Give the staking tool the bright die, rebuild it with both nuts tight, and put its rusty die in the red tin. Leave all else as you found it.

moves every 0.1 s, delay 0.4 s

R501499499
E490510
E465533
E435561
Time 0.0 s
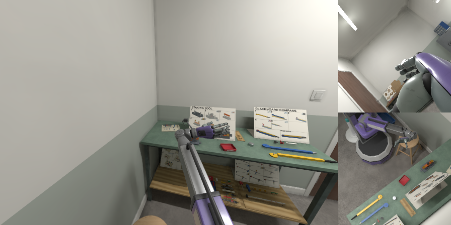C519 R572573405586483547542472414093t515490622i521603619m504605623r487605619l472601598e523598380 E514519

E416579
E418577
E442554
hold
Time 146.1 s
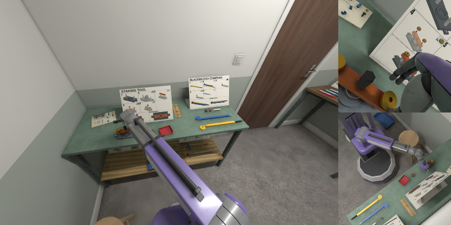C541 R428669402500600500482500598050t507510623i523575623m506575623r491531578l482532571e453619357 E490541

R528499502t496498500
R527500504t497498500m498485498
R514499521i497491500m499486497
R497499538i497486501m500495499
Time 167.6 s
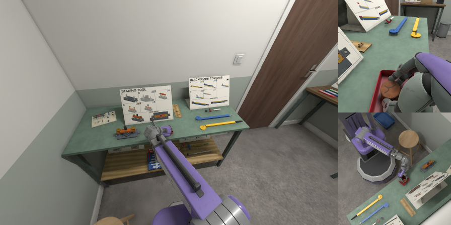C541 R494681403491580560599500514031t515522622i524568623m506569622r492528564l483531556e484639346 E490541

R501498500t500500499i499501500m500501500r499500500
R501497499t501499500i500501500m500501500
R501490499t501496500i500505500m500505500l500500501
R501482499t501493500i500509500m500507500r500501505l499501505
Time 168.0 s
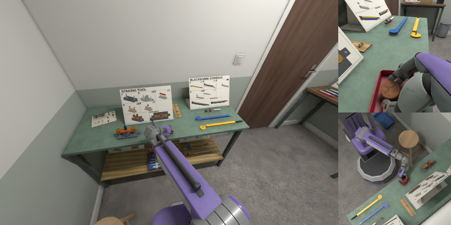C541 R494681404491580560599500514035t514520622i524570623m506570623r492528564l483531556e484639346 E490541

R501473500t500496500i500507500l500499507
R500467500t500499500r500503507l500500507
R499463498501500500500t500502500r500502507l500501509
R496462495502500500500i500499500r499501507
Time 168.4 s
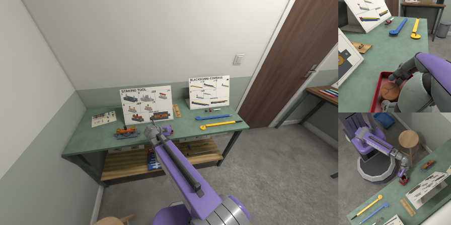C541 R494677403491580559599500514043t515517622i524575623m506575623r492528566l482531557e484636345 E490541

R492460490504500501500l500501506
R488458485505500501500r500500502l500501502
R485457482506500501500l500501502
R485460482506500501500
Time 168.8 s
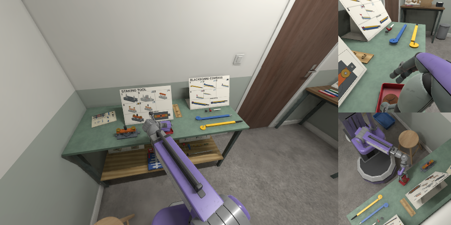C541 R493666403491580560599500514047t515516622i524579623m506578623r492531574l482531566e484628345 E490541

R487466484506500501500
R489471487505500500500
R491477490504500500500
R494483493
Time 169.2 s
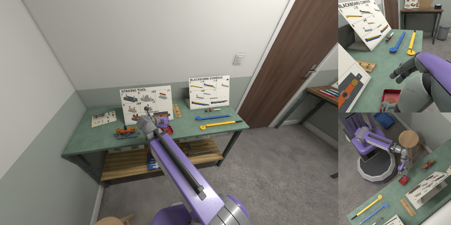C541 R487647396490575566599500514046t515517622i524578623m506578623r492531578l482532570e480614337 E490541

R497490496502500501500
R500496498
hold
hold
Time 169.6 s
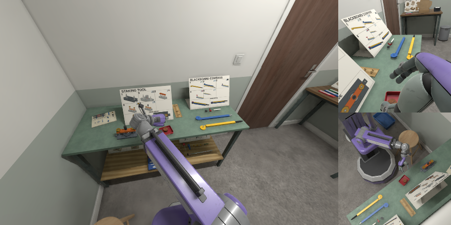C541 R483638392490571569599500514046t515517622i524578623m506578623r492531578l482533570e478609333 E490541

hold
hold
hold
hold
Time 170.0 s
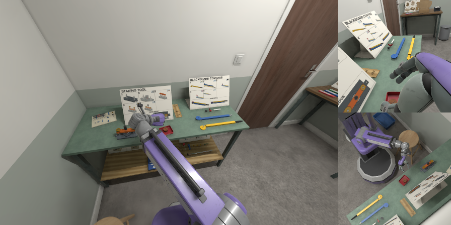C541 R483636392490571570599500514046t515517622i524578623m506578623r492531578l482533570e477607331 E490541

hold
hold
hold
hold
